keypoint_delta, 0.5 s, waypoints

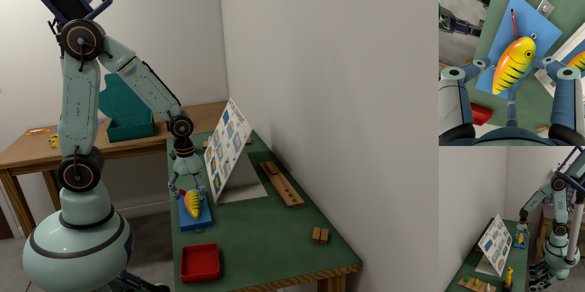R -149 563 922, 0 100 0, 99 0 17, 81, tips 0 -49 147, 42 24 146, -42 25 147. Base. Camera 625, -4 40 92, 99 10 0

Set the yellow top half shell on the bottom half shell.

R499500500533500505468501494t500520502i487493503m513493502
